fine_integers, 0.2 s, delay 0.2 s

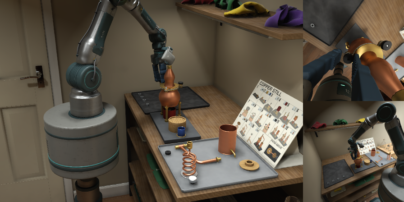R 475 222 229, 7 -16 -98, 40 -90 17, 33. Base. Camera -52 -1567 825, 23 90 -36, 97 -26 -2
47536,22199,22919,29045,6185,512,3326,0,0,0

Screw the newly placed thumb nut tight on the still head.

47188,22329,22880,29487,3406,227,1667,0,-14,-2
